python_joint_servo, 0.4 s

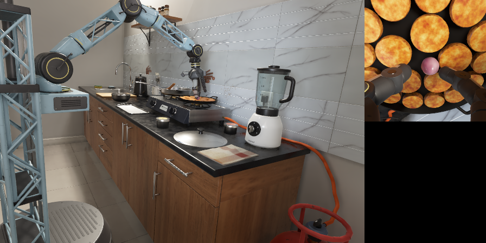R joints -2 44 -18 75 9 54 -46, 880 -151 996, 11 -10 -99, 86 51 4, 40, tips 0 -33 176, 30 124 157, 0 31 178, -30 123 159. Torso joints 480. Base. Camera -248 -1168 1157, 68 69 -23, 72 -69 7
arm.servo_j([-0.030, 0.776, -0.310, 1.316, 0.165, 0.950, -0.796])
arm.gripper.move(0.040)
arm.move_thumb(0.000, -0.033, 0.176)
arm.move_index(0.030, 0.124, 0.157)
arm.move_middle(0.000, 0.031, 0.178)
arm.move_ring(-0.030, 0.123, 0.159)
torso.move(0.480)
base.move(0.000, 0.000, 0.000)

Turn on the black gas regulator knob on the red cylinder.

arm.servo_j([-0.032, 0.759, -0.312, 1.316, 0.160, 0.965, -0.794])
arm.move_ring(-0.030, 0.125, 0.156)
